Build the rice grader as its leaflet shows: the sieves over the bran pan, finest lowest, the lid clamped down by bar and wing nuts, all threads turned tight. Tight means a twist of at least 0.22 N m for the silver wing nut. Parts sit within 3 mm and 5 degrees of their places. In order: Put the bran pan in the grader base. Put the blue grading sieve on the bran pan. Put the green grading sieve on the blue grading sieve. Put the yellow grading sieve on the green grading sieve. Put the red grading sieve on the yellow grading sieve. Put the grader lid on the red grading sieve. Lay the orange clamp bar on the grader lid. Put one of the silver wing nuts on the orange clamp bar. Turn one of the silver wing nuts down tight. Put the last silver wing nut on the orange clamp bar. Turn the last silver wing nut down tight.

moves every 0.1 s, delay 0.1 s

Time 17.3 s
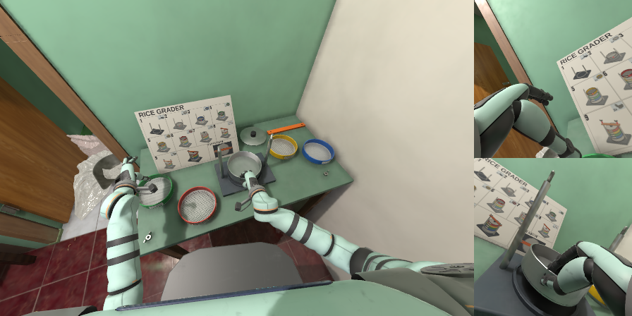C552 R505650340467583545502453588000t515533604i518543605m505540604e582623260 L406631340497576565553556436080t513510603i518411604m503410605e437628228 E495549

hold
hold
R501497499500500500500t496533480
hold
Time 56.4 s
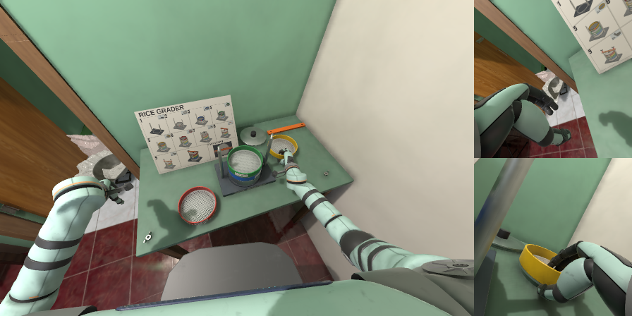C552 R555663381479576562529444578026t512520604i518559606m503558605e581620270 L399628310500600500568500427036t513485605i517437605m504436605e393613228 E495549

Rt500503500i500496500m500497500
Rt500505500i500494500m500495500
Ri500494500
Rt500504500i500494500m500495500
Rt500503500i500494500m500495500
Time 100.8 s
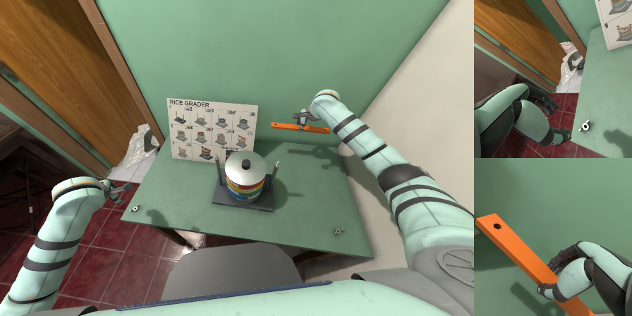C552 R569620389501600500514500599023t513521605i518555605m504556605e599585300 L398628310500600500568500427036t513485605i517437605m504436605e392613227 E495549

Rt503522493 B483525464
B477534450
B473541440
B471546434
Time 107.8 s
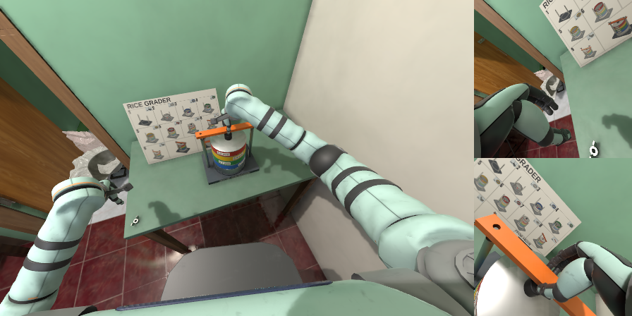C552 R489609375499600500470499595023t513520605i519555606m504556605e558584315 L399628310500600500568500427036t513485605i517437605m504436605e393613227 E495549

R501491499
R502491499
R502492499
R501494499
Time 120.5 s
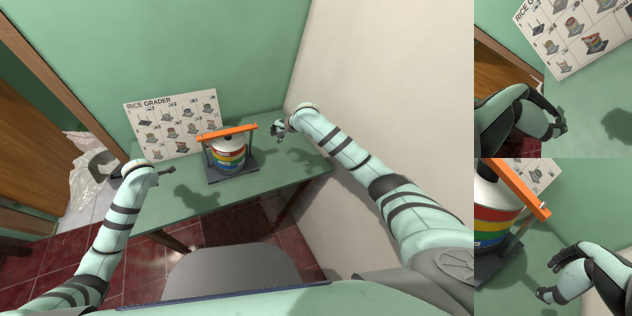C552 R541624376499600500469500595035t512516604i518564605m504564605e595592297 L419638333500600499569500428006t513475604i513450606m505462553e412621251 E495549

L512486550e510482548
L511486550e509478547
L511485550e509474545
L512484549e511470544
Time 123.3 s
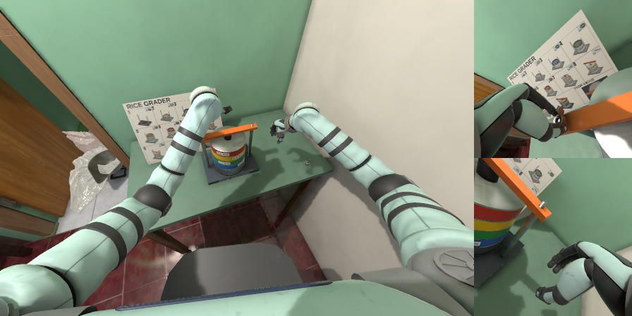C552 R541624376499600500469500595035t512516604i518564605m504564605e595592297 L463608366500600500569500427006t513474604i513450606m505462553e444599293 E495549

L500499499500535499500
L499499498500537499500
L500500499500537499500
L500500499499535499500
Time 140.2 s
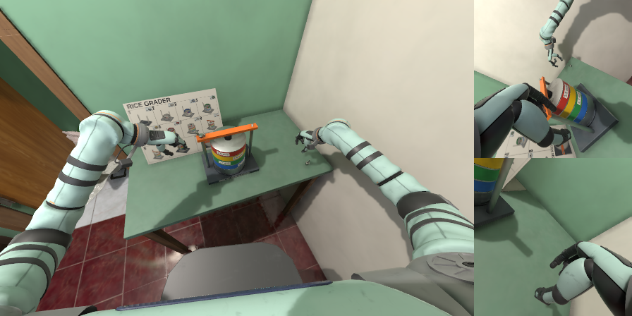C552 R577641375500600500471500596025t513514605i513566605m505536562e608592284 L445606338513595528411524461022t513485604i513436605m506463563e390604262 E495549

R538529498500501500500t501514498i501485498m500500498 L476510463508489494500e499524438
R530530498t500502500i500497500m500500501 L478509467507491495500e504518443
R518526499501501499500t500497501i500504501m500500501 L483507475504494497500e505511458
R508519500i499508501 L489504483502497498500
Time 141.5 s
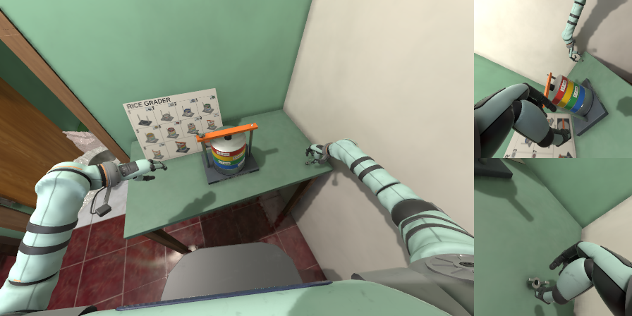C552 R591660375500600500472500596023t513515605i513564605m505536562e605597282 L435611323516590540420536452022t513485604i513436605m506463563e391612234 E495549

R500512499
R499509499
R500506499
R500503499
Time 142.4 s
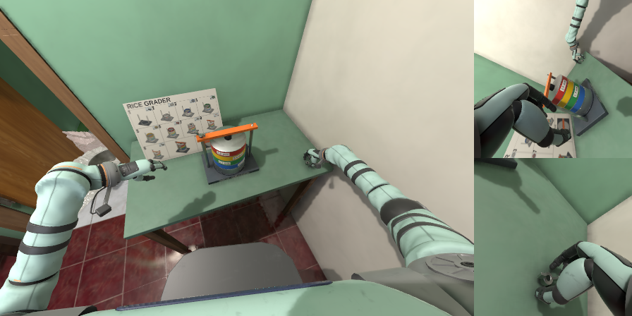C552 R591667375500600500472500596023t513515605i513564605m505536562e602600284 L435611323516590540420536452022t513485604i513436605m506463563e391612234 E495549

Rt500506500i500495500
Ri500495500
Rt500505500i500495500
Rt500505500i500495500
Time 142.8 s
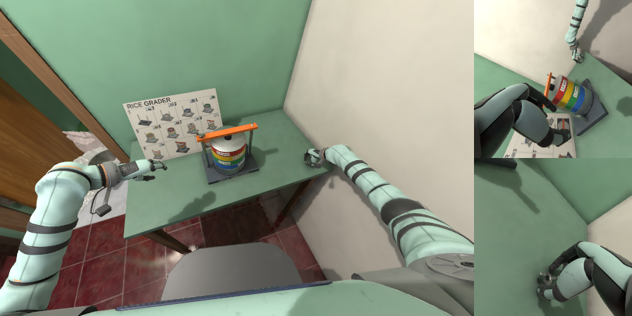C552 R591667375500600500472501596015t513520605i513559605m505536562e602600284 L435611323516590540420536452022t513485604i513436605m506463563e391612234 E495549

Rt500505500i500495500
Rt500504500i500495500
Rt500505500i500495500
Rt499505500i500495500
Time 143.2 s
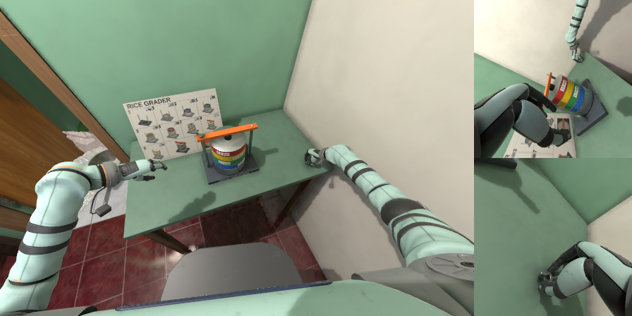C552 R591667375500600500472501596008t513525605i513554606m505536562e602600284 L435611323516590540420536452022t513485604i513436605m506463563e391612234 E495549

Rt500502499i500497499
Rt500506498i501493498m500500499
Rt501511496i502489496m500500497
R500497499t501513496i502488496
R500492499t501513496i502488496m500500497
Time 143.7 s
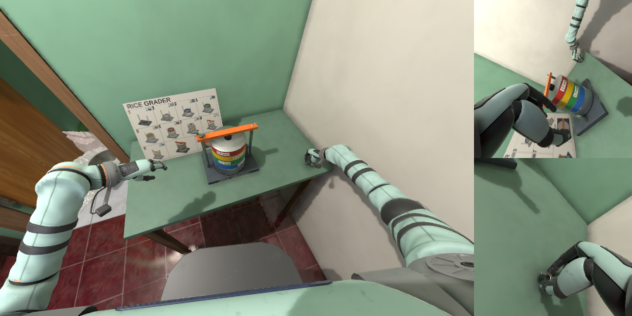C552 R591667375500600500472501596005t513527604i513552605m505537561e602600284 L435611323516590540420536452022t513485604i513436605m506463563e391612234 E495549

R500486499i502488496m500500497
R499477499
R499472499m500500497
R500476499
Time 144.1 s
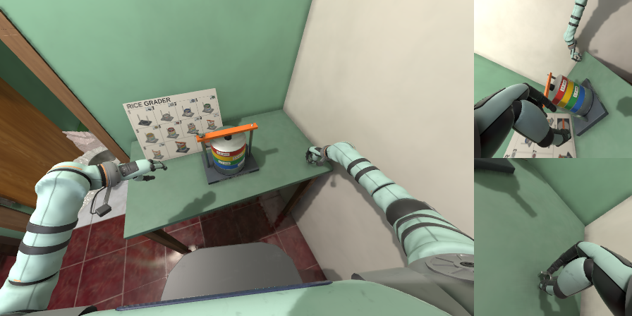C552 R591661375501600500472500596005t513527604i513552605m506537558e605598283 L435611323516590540420536452022t513485604i513436605m506463563e391612234 E495549

R500483499
R500490499m500500498
hold
hold
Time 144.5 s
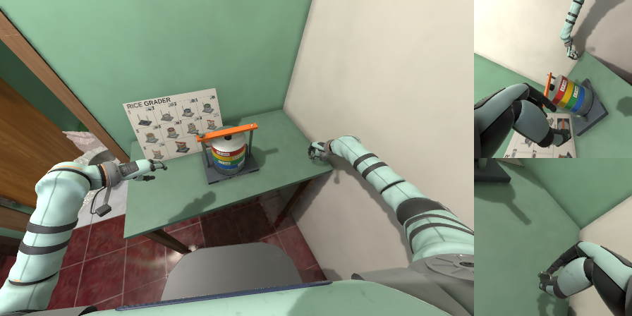C552 R591654375501600500472501596005t513527604i513552605m506537556e608595282 L435611323516590540420536452022t513485604i513436605m506463563e391612234 E495549

Rm500501498
R499497499500499501500
R494492500500498501500
R488486502501495500500
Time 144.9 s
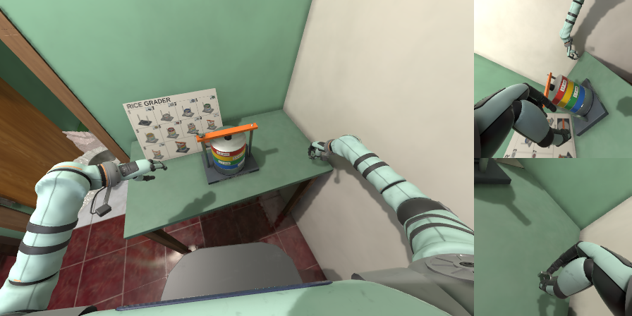C552 R590653375500600499471500596005t513527604i513552605m506538553e608595282 L435611323516590540420536452022t513485604i513436605m506463563e391612234 E495549

R478480504500490500500
R469476505500486500500
R465475505500483500500
R465475505500482500500
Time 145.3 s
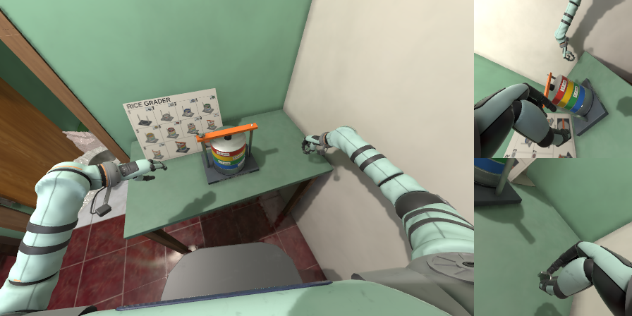C552 R580645377500600500456500590005t513527604i513552605m506538553e607593285 L435611323516590540420536452022t513485604i513436605m506463563e391612234 E495549

R466475505500482500500
R467476504500482501500
R469477503500481501500
R471476503500481501500
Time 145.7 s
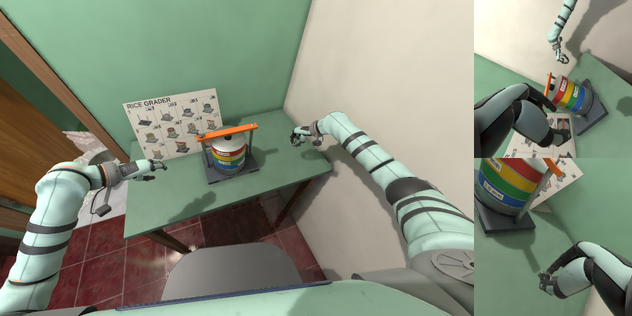C552 R565635379500600500433500574005t513527604i513552605m506538553e603590293 L435611323516590540420536452022t513485604i513436605m506463563e391612234 E495549

R472476503500482500500
R473475502500482500500
R472475501500482500500
R472475501500482501500
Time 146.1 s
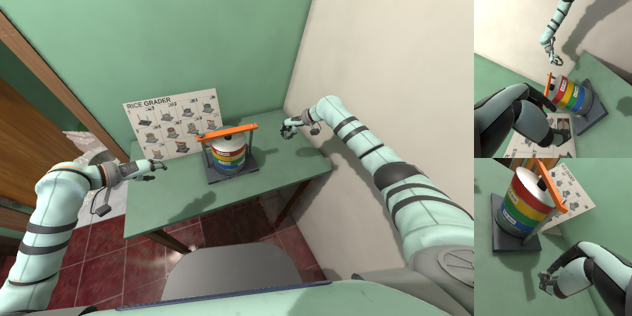C552 R551624381500600500413500549005t513527604i513552605m506538553e595584303 L435611323516590540420536452022t513485604i513436605m506463563e391612234 E495549

R472475501500482501500
R472475501500482500500
R471475501500482500500
R469474500500482500500
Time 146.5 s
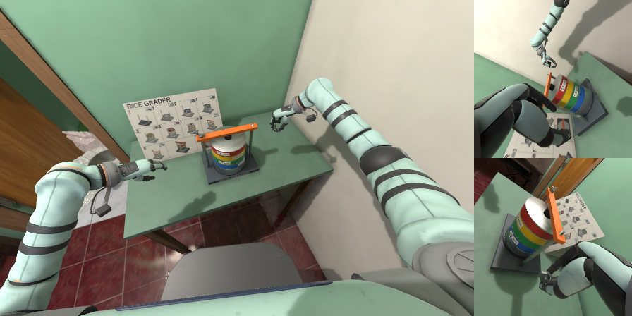C552 R540615382499600500404500526005t513527604i513552605m506538553e588580309 L435611323516590540420536452022t513485604i513436605m506463563e391612234 E495549

R467474500500482500500
R466474501500482500500t502512496
R464477501500483500500
R464482500500485500500
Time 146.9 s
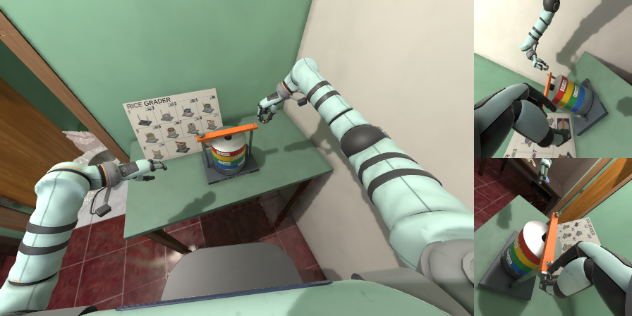C552 R525604383499600499400499499005t513527604i513552605m506538553e574571318 L435611323516590540420536452022t513485604i513436605m506463563e391612234 E495549

R474495499500491500500
R487506499501496500500
R497506499
hold
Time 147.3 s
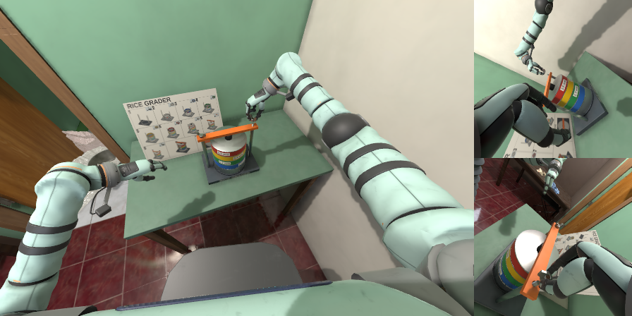C552 R516603383499600499401499486005t514527604i513552605m506538553e562565321 L435611323516590540420536452022t513485604i513436605m506463563e392612234 E495549

R502499498
hold
hold
R500501499
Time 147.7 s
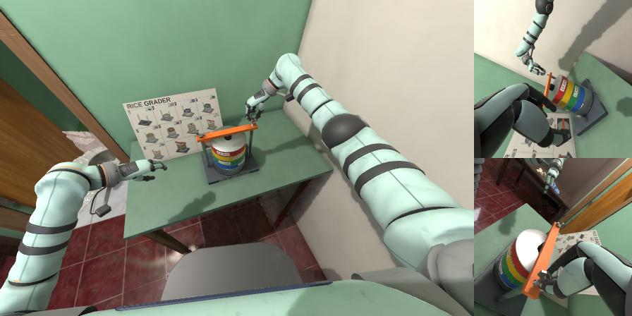C552 R515604383499600499401499486005t514527604i513552605m506538553e561566321 L435611323516590540420536452022t513485604i513436605m506463563e392612234 E495549

R501504499
R501506499501500499500
R501507498
R501506498
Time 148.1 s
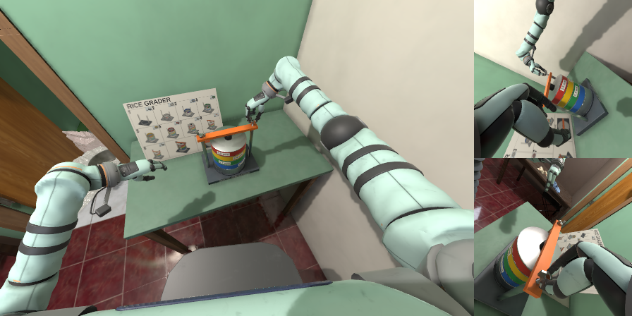C552 R516607383500600500401500486005t514527604i513552605m506538553e561567321 L435611323516590540420536452022t513485604i513436605m506463563e392612234 E495549

R501505499500502500500
R501503499500515500500
R501500498500530500500
R501499497500536501500
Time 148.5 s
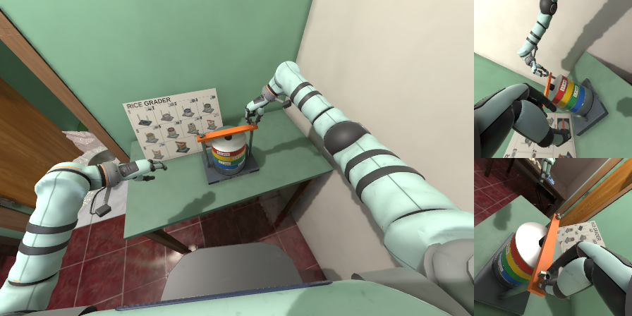C552 R516609383501600500400501502006t514527604i513551605m506538553e564570320 L435611323516590540420536452022t513485604i513436605m506463563e392612234 E495549

R501499498500536501500
R501499499500536501500
R501499498500534501500
R501498498500522501500
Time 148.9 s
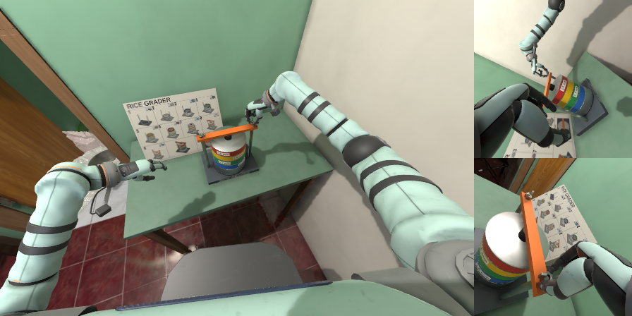C552 R516609383500600500416500554006t512527604i513552605m506538553e578576315 L435611323516590540420536452022t513485604i513436605m506463563e392612234 E495549

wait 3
Rt502506498i501494498
Rt500499500i500499500
Ri500501500
Rt500498500i500501500
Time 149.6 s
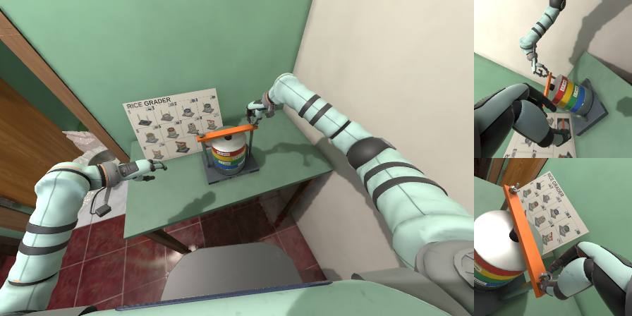C552 R516609383500600500423500564008t511526604i513553606m506538553e580577314 L435611323516590540420536452022t513485604i513436605m506463563e392612234 E495549

R500499499t500498500i500502500
Rt500497500i500502500
Rt501492500i500508500m500499503
R501498499t501489501i500511500m500500505
Rm500500505
Rt501494500m500500505
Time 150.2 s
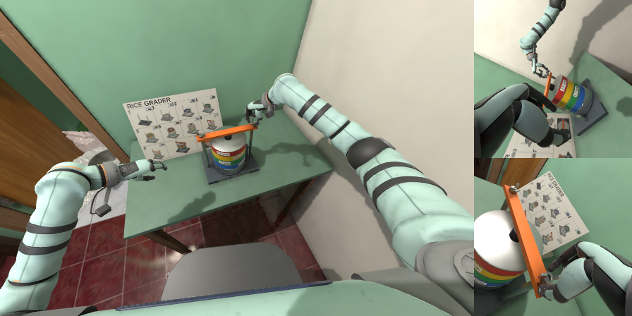C552 R516609383500600500423500564018t512519604i513561606m506537555e580577314 L435611323516590540420536452022t513485604i513436605m506463563e392612234 E495549

Rm500500504
Rm500499504
hold
Ri499500500
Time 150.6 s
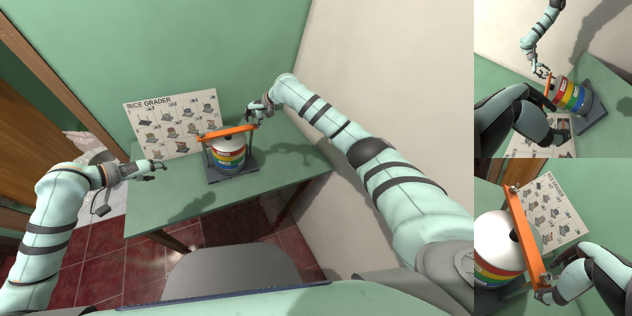C552 R516609383500600500423500564026t513513604i513566606m506537561e580577314 L435611323516590540420536452022t513485604i513436605m506463563e392612234 E495549

R502496497t500496500i499504500
R505493495
R510492497
R517495502500498500500
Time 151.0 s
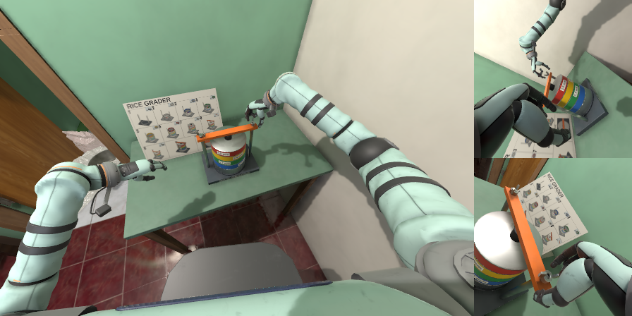C552 R518607382500600500423500564031t513510604i512569606m506536562e583576313 L435611323516590540420536452022t513485604i513436605m506463563e392612234 E495549

R520498502500497500500
R520499495500497500500
R517499487500497499500
R510499481500497500500i500496499
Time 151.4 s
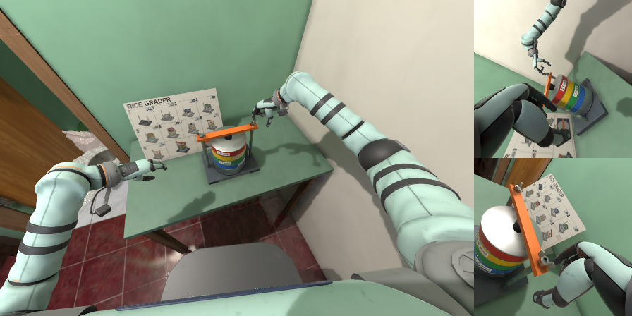C552 R525607381500600500421500561033t513509604i512573605m506536562e587576312 L435611323516590540420536452022t513485604i513436605m506463563e392612234 E495549

R501499480499498500500i501494500
R491499482499497500500i501493500
R483499489500497500500i502494500
R479499498500497500500
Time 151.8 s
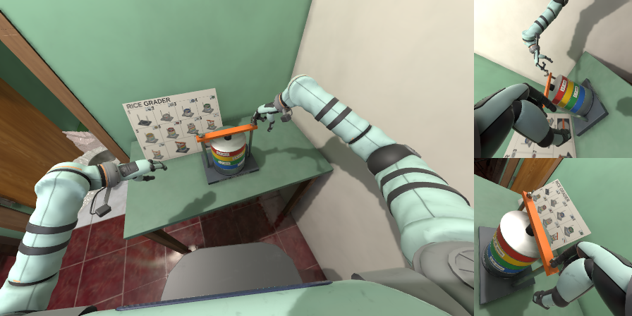C552 R523607374500600500418500558031t513509604i512568605m506536562e590577309 L435611323516590540420536452022t513485604i513436605m506463563e391612234 E495549

R481499508500496500500
R487499517500496500500i501503500
R497499520500497500500i500505501
R508499519500498500500i500506501
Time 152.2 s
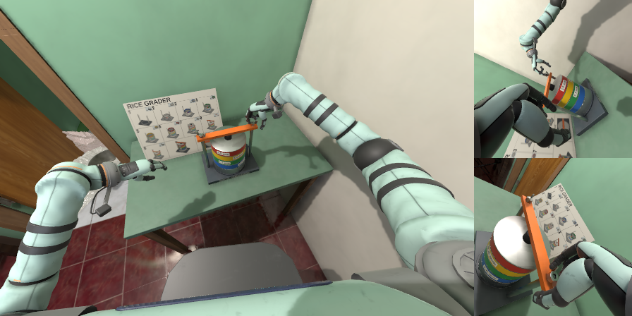C552 R517607380500600500415500553029t513509604i514565605m506536562e582576314 L435611323516590540420536452022t513485604i513436605m506463563e392612234 E495549

R517499513500498500500i499506501
R521499505501497500500
R521499495501497500500i498502500
R518498486500498500500
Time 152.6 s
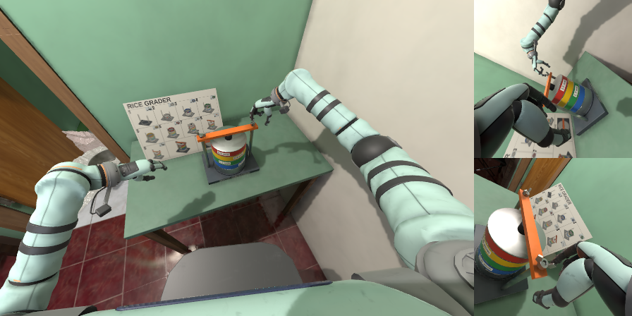C552 R524607384500600500413500550033t513509604i514573606m506536562e582575314 L435611323516590540420536452022t513485604i513436605m506463563e392612234 E495549

R510499481500498500500i499496499
R500499479500497500500i500494500
R490498482500497500500i501493500
R482498488500497500500i502493500
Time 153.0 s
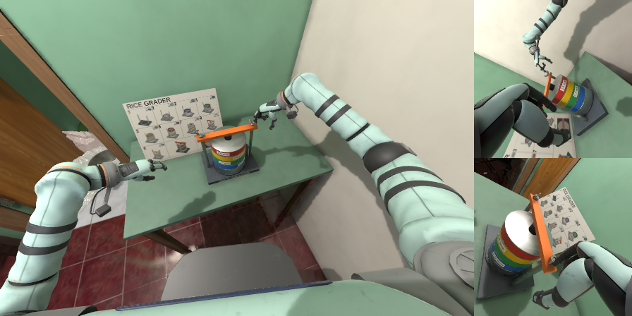C552 R526607376500600500411500547033t513509604i510574605m506536562e589577310 L435611323516590540420536452022t513485604i513436605m506463563e391612234 E495549

R479499497499496500500i503494500
R481499508500496500500
R488500516500497500500i501502500
R497500520500497500500i501505500
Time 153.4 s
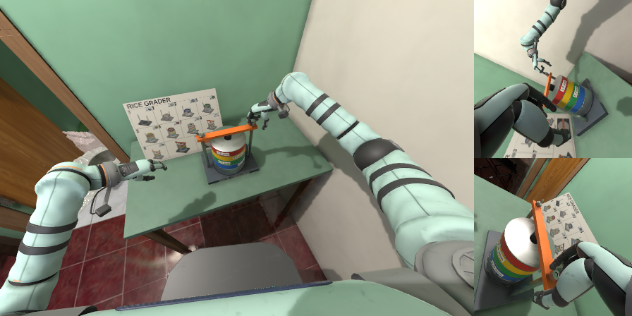C552 R518607378500600500409500542028t513509604i513563605m506536562e584577313 L435611323516590540420536452022t513485604i513436605m506463563e391612235 E495549

R507499519500497500500i500506501
R516498513501497500500i499506501
R520498504501498500500i499505500
R522499495501498500500i498502500
